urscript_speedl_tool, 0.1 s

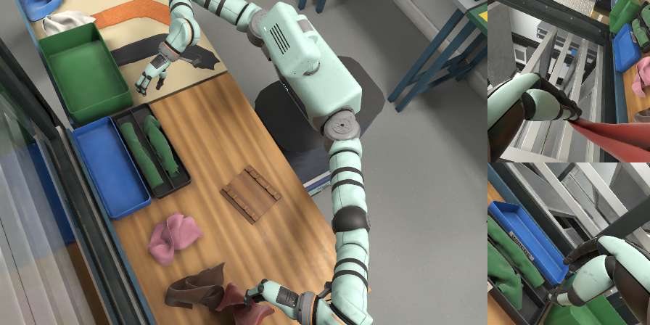R -204 976 668, -25 94 -23, -70 -34 -63, 42, tips 13 12 105, 18 67 105, 4 66 106. L 88 838 56, -54 83 -11, 76 42 -49, 0, tips 11 -39 105, 18 -39 104, 3 -42 107. Base. Camera 1938, 8 91 40, 100 -8 0

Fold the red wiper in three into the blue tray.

speedl(in_tool([0.000, 0.000, 0.000, 0.00, 0.00, 0.00]), a=5) # right
rq_move(124) # right
set_thumb([0.000, 0.000, 0.000]) # right
set_index([0.000, 0.000, 0.000]) # right
set_middle([0.000, 0.000, 0.000]) # right
speedl(in_tool([0.024, -0.054, -0.130, 0.12, 0.16, -0.27]), a=5) # left
rq_move(255) # left
set_thumb([0.000, 0.000, 0.000]) # left
set_index([0.000, 0.000, 0.000]) # left
set_middle([0.000, 0.000, 0.000]) # left
set_base([0.000, 0.000, 0.00])
